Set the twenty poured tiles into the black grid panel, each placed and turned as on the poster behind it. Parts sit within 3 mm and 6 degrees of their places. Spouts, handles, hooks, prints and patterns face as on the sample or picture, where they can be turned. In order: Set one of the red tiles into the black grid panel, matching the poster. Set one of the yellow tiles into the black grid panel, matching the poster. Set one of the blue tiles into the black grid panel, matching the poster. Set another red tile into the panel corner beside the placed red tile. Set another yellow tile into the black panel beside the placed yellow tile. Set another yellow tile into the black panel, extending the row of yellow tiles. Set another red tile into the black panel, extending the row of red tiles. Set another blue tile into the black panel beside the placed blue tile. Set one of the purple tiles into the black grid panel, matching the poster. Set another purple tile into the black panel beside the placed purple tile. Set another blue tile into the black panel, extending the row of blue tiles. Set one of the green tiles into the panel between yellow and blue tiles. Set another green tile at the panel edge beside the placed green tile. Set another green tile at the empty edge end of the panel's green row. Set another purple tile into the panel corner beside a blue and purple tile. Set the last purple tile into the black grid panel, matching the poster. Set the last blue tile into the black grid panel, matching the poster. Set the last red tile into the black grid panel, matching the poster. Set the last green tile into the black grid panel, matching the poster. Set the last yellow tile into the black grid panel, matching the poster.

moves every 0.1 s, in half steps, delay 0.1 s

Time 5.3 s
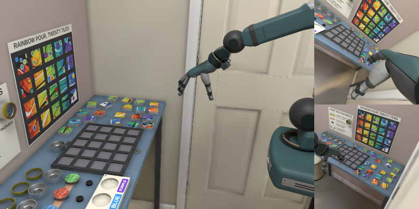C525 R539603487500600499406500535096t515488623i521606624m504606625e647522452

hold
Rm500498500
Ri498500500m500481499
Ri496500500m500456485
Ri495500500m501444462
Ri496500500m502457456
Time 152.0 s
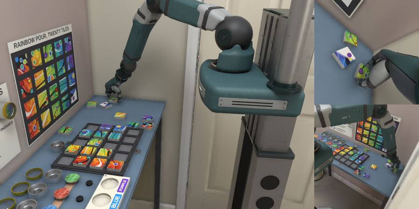C525 R446649580508599512416500555025t515518624i515574625m506544566e503523526

R506500506473556528500
R507500505476552530500
R506502502482544527500
R506500502487534523500
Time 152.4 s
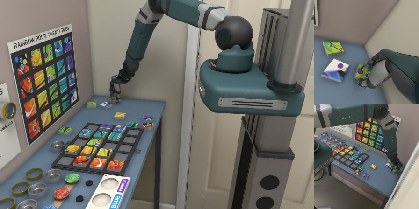C525 R447648580488599492445500584026t515518624i515574625m506545563e505523528

R504484501493520514500
R501466496
R496456477500496500500
R492452452501490496500
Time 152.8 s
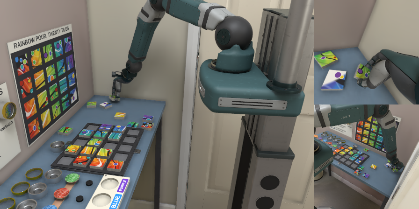C525 R447645580475596489460500592026t516518624i515574625m506545563e506520528

R486456416501482496500
R480466386499478496500
R479476371500474494500
R476482366500470494500
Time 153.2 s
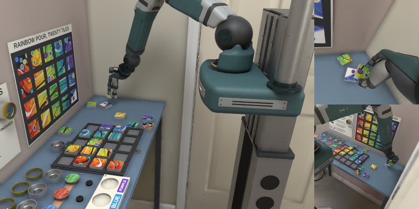C525 R444635560479597487448501585026t516518624i515574625m506545563e503505517

R475488363500470494500
R476492361502468494500
R475496359502468494500
R474500361501468496500
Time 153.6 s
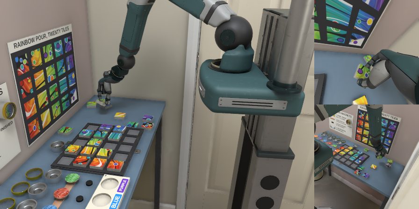C525 R440633535486598484432502573026t516518624i515574625m506545563e499501507

R474504361501466496500
R477506360502466494500
R477510360502466494500
R478514362501466496500
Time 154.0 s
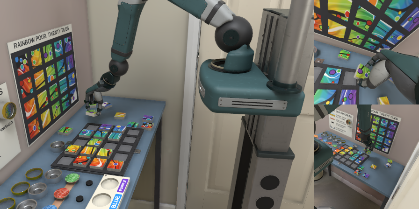C525 R435633506494598484416503554026t516518624i515574625m506545563e494499492

R479520375503468497500
R481526393501472498500
R486530421501480498500
R492530450500488500500
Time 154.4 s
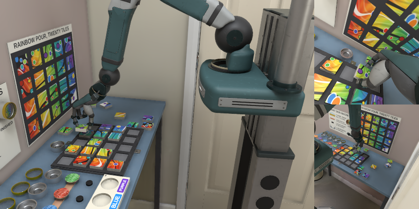C525 R431638480500599485406505533026t516518624i515574625m506545563e488502479

R496520475
hold
hold
hold
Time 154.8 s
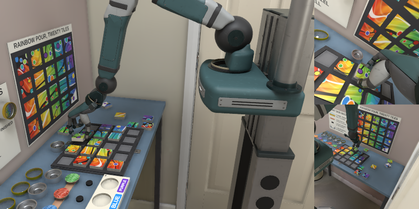C525 R430642474501599485404505528026t516518624i515574625m506545563e486506475

R501508498498502499500
R503516497496504501500
R503518499497504501500
R502514501
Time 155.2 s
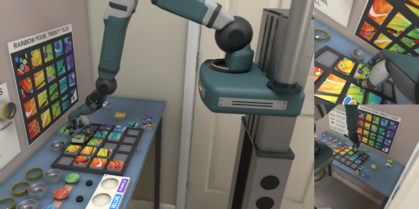C525 R430644473501599484404505529026t516518624i515574625m506545563e485507475

R499508502
R499504504t499510499
R498502506
R498502506499502502500
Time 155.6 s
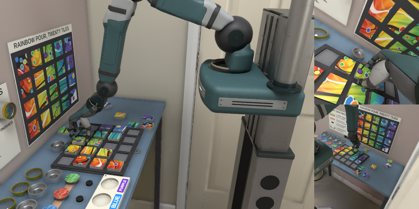C525 R430646474500599484405505530026t516518624i515574625m506545563e485509475

R499502502500500506500
R503502499501500509500
R503502499500500506500
hold
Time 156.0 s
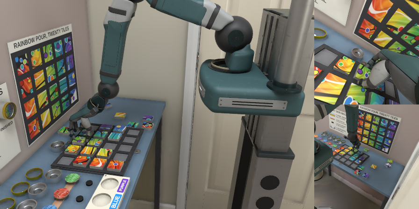C525 R430646474496599484405501530026t515518624i515574625m506545563e484510475

hold
R499500502t501508499i501493499
R497498501t500503500i500497500
Rt500499500i500501500
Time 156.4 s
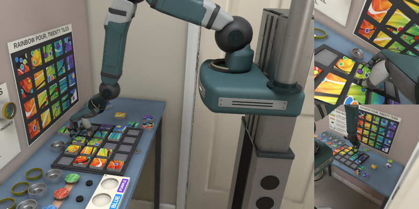C525 R430646474495599484405500530026t515518624i515574625m506545563e484510475

Rt499497500i500503500
hold
hold
hold
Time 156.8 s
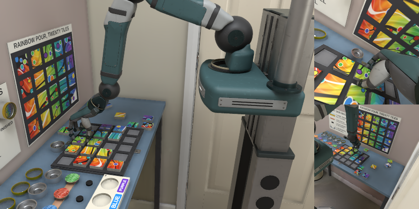C525 R430646474495599484405500530030t515515625i515576625m506545563e484510475

hold
Ri500499500
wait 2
R500494500
R500488500
R502480501i500501500m500499503
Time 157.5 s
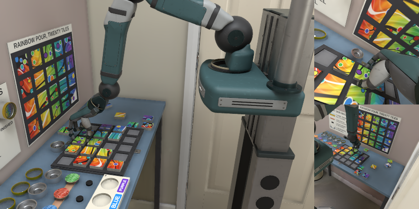C525 R430646474495599484405500530030t515515625i515576625m506545563e484509475

R501472504m500499507
R497462525497508501500t501500500m500498507
R495458549492520504500i500501501m500499507
R493464585490532505500m500500505
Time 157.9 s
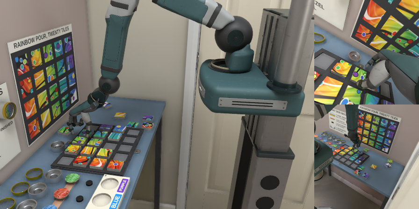C525 R430640476494598483406500533030t515515625i515577625m506543569e487504477

R488472615487542508500i500501500
R489480630484548509500m500501502
R489488634485548512500
R491496635486546514500
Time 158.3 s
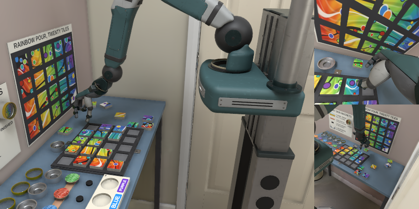C525 R427633498483596477419500559031t515515625i515578625m506543573e491501488

R491500637486546516500
R491504637487546519500
R491510637489544519500
R491516635490542522500
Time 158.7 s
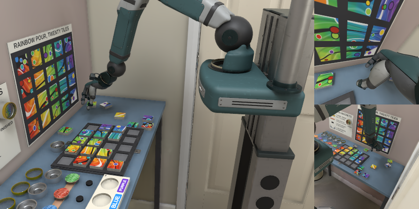C525 R424632526464590475444500583031t515515625i515578625m506544574e493506502

R493522631490538522500
R495530619492534523500
R497536603494528521500
R499540572497518514500
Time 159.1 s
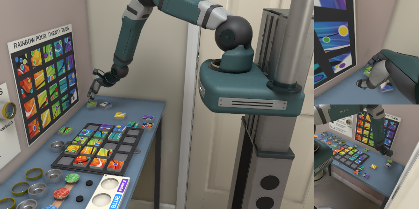C525 R421636554444581482470501595031t515515625i515578625m506544574e495517514

R500538542499510508500
R501524522
R501508509501502503500
hold
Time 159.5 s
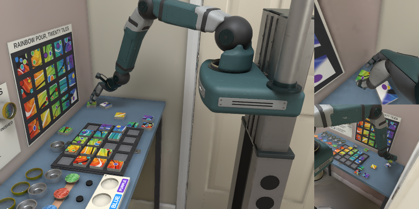C525 R420643564437576486479500598031t515515625i515578625m506544574e495528519

R502500501
hold
hold
R500512500t500499500i500501500
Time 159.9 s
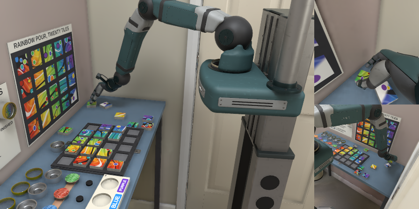C525 R420644565436576486479500598031t515515625i515578625m506544574e495528519

R501524498
R500526500
R500522500
hold
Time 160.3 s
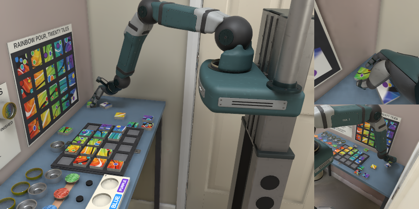C525 R420648565436576486479500598032t515514625i515579625m506544574e495532520

hold
R500500500
hold
Rt500505500i500495500
hold
Rt500505500
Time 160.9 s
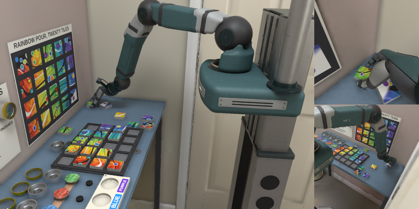C525 R420649565436576486479500598031t515515625i515578625m506544574e495533520

Rt500501500i500499500
Rt500503500i500497500
Rt500507499i501492499m500500498
R502500501501500498500t500511498i501489498m500500497
R502498501502492488500m500500497
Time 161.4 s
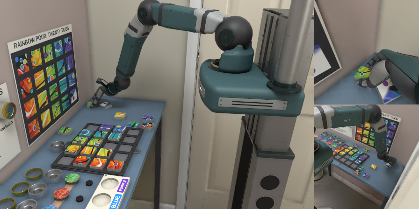C525 R420649565436576486479500598026t515518625i515575625m506544573e495533520

R501496498507484475500t501511498i501489498m500500497
R501496498513472464500m500500497
R500496500515464459500m500500497
R498496499519458460500m500500497
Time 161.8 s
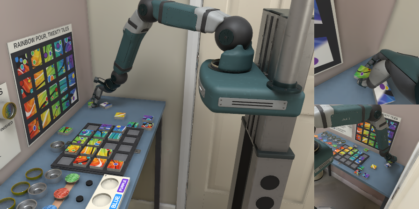C525 R421649564456588484464499593025t516519624i515574625m506544569e495530519

R497496497520454463500
R495498496523452466500t500511498m500500497
R492498497524452470500
R495500496522458476500
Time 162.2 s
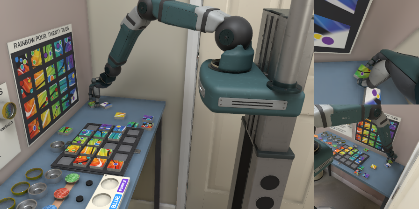C525 R422649564486598489435499576025t516519624i515574625m506544566e495528518

R497498497517466483500m500501498
R499482497510482491500
R499466496503492497500
R505452487503488492500
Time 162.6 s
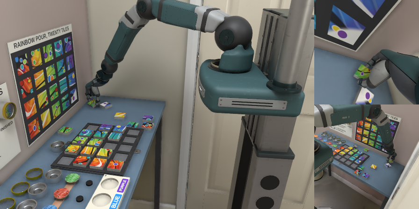C525 R422646564499600498421500561025t516519624i515574625m506545564e494527517

R512446472506478483500
R520450452508460471500
R526460433509444463500
R531468422509434458500
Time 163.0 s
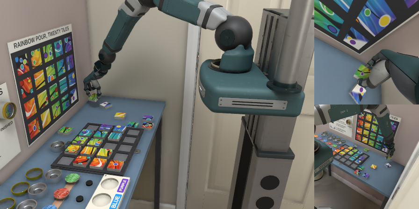C525 R426636556514599505410511541025t515519624i515574625m506545563e495516514

R534476419509430458500
R536484417505428462500
R538488418503426463500
R538492418502424465500
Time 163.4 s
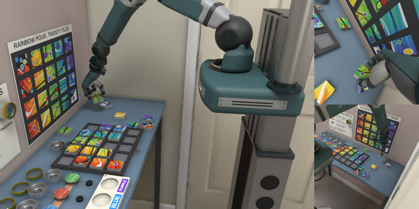C525 R434630540535591524407537493025t515519624i515574625m506545563e495507506

R540494419500424466500
R542496419497424467500
R541496421495422468500
R541498421492422469500
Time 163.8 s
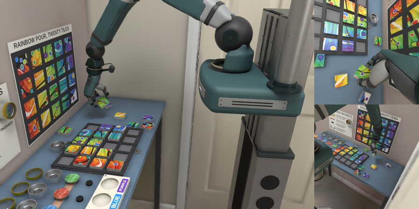C525 R444629522534581547443558442025t515519624i515574625m506545563e493502495

R543500424491422471500
R544502425489422472500
R546502427485422471500
R545504429482422472500
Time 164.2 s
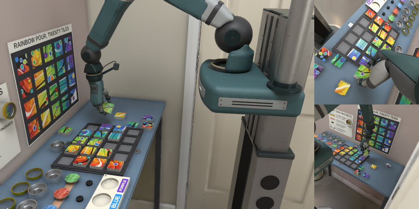C525 R453628505520580557498558419025t515519624i515574625m506545563e491500487

R545504429480422474500
R544506431478424473500
R543508435475426474500
R542510437474426473500
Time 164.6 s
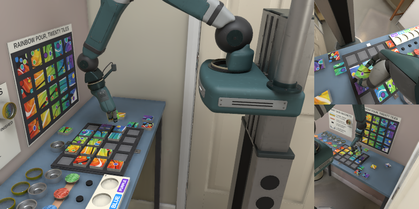C525 R461630490504586550554540426025t515519624i515574625m506545563e489500477

R542512437472426473500
R540516438470428472500
R539520440468432471500
R534526447469440474500
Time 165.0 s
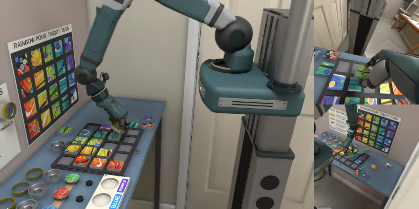C525 R469633476500594533589516456025t515519624i515574625m506545563e487503470

R527530455472448477500
R518534468481464482500
R511536483487480489500
R506524494493490495500
